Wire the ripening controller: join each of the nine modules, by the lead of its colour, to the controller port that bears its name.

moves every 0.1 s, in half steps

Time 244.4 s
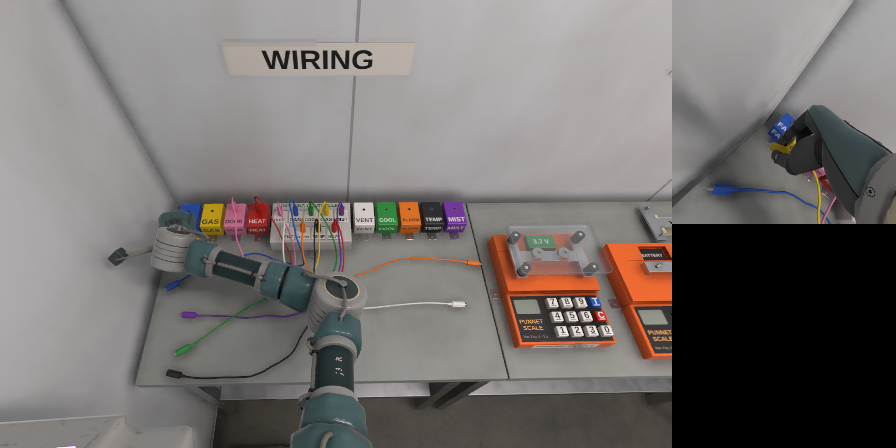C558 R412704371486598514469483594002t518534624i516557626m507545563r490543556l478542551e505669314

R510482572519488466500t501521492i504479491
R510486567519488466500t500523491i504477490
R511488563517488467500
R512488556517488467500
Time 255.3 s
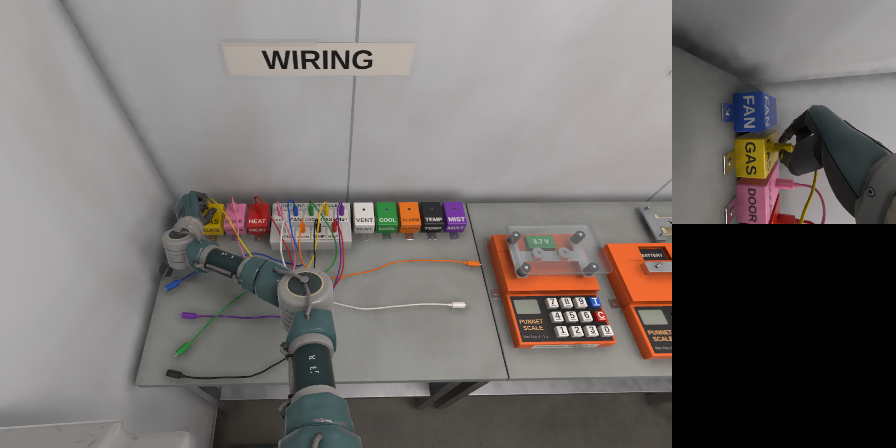C558 R423715399539569561429479568000t508539622i516560626m506545562r490543556l478542551e492666315

Rt511526488
hold
hold
R504510500491500493500
R504504505484500487500
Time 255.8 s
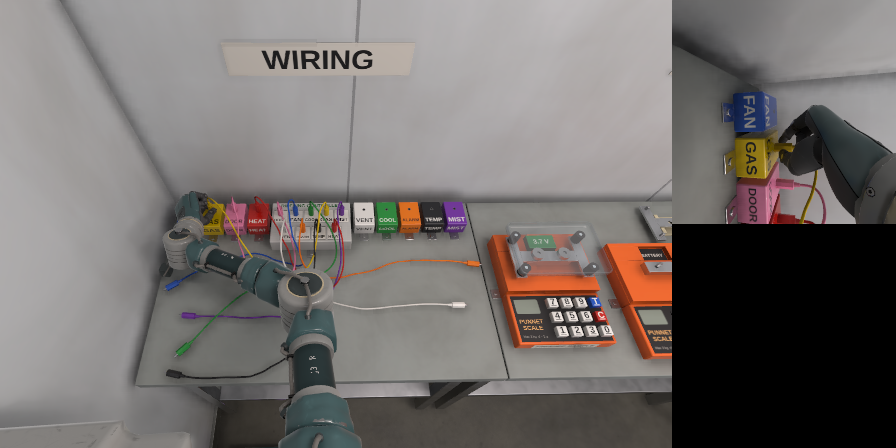C558 R423715399540569560429481568000t508539622i516560626m506545562r490543556l478542551e492665315

R501500508483500485500
R498496512486500486500
hold
R500498506497500497500i505470485
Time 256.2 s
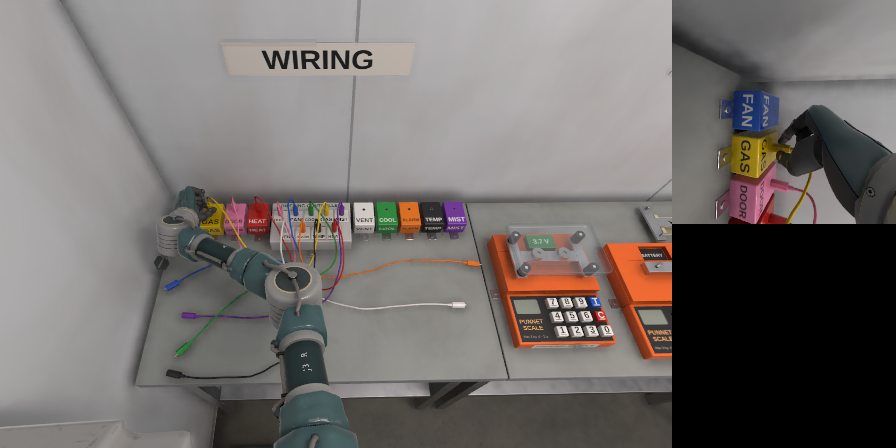C558 R423714400545571554428494569001t511536623i517558625m506545562r490543556l478542551e487662315

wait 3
R503498503
hold
hold
Rt506523491i503478490
Rt502508498i501492498
Rt500499500i499500500
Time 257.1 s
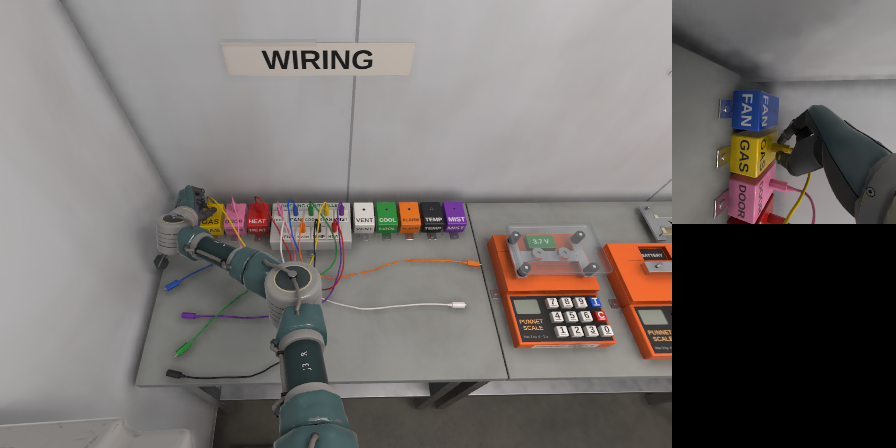C558 R423714400546571553428494569002t511534623i517558626m506545562r490543556l478542551e487661316

Rt500499500i499501500
Rt500499500i499502500
Rt500499499i500502499
Rt501495500i500505500m500500502r500499501l500499501
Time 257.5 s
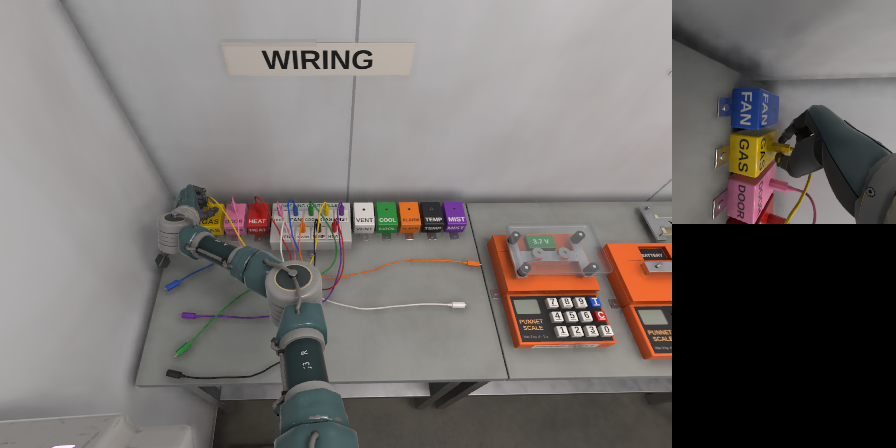C558 R423714401546571553428495569006t511532623i517561625m506545562r490543556l478542551e487661316

Rt502495500i499506500r500497503
Rt503496501i499504500m500499507r500498506l500499504
Ri499502500m500500506l501497505
Rm500497505r500500503l501498506
